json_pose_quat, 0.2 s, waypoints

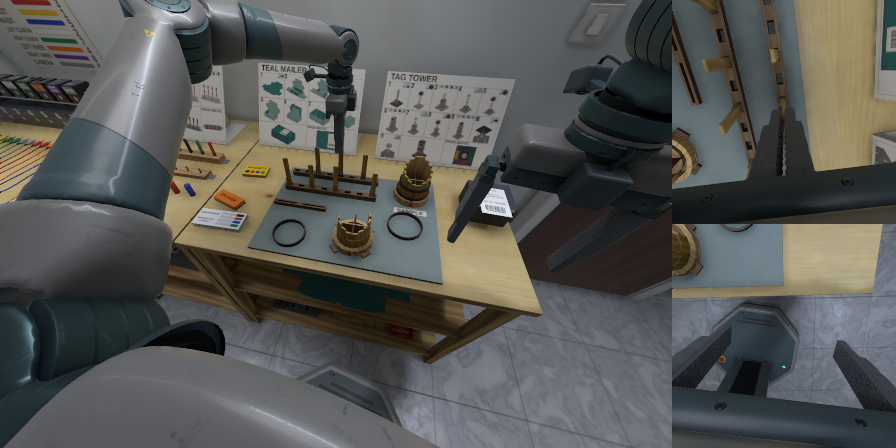R 400 -130 244, 0 0 -100, 0 -100 0, 128. L 734 264 134, 0 -1 -100, 99 17 0, 4. Base. Camera 129 30 521, 60 24 -76, 37 -93 0
{"right": {"position": [0.400, -0.130, 0.244], "rotation": [0.001, 1.000, 0.000, -0.002], "gripper": 0.128}, "left": {"position": [0.734, 0.264, 0.134], "rotation": [0.002, 0.645, 0.764, -0.003], "gripper": 0.004}, "base": [0.000, 0.000, 0.000]}

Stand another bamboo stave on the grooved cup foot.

{"right": {"position": [0.399, -0.130, 0.244], "rotation": [0.001, 1.000, 0.000, -0.001]}, "left": {"position": [0.717, 0.256, 0.209], "rotation": [0.001, 0.694, 0.720, -0.003], "gripper": 0.000}}
